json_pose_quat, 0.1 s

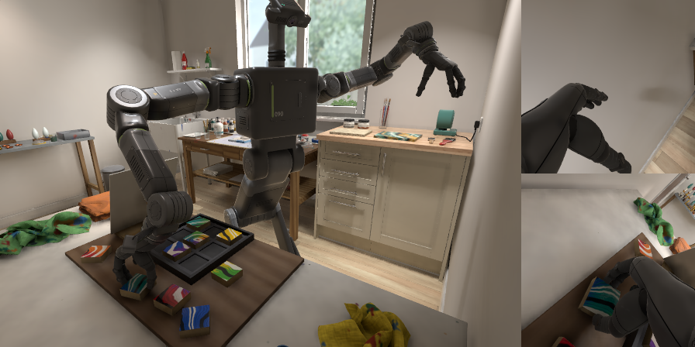R 298 -579 36, 0 0 -100, -72 -69 0, 50, tips 15 15 124, 24 81 125, 6 81 125, -10 40 63, -21 39 57. L 362 397 431, 1 0 -100, -100 0 -1, 96, tips 15 12 123, 21 -106 124, 4 -106 125, -13 -107 122, -28 -104 102. Base. Camera 898 -575 470, -83 46 -31, 49 87 -2
{"right": {"position": [0.298, -0.579, 0.036], "rotation": [0.001, -0.920, 0.391, 0.001], "gripper": 0.050, "thumb": [0.015, 0.015, 0.124], "index": [0.024, 0.081, 0.125], "middle": [0.006, 0.081, 0.125], "ring": [-0.010, 0.040, 0.063], "little": [-0.021, 0.039, 0.057]}, "left": {"position": [0.362, 0.397, 0.431], "rotation": [0.002, -0.707, 0.707, -0.002], "gripper": 0.096, "thumb": [0.015, 0.012, 0.123], "index": [0.021, -0.106, 0.124], "middle": [0.004, -0.106, 0.125], "ring": [-0.013, -0.107, 0.122], "little": [-0.028, -0.104, 0.102]}, "base": [0.000, 0.000, 0.000]}

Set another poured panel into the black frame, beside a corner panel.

{"right": {"position": [0.298, -0.579, 0.049], "gripper": 0.035, "thumb": [0.016, 0.037, 0.120], "index": [0.023, 0.068, 0.124], "middle": [0.006, 0.069, 0.122], "ring": [-0.010, 0.040, 0.061], "little": [-0.020, 0.040, 0.055]}, "left": {"rotation": [0.002, -0.707, 0.707, -0.003]}}
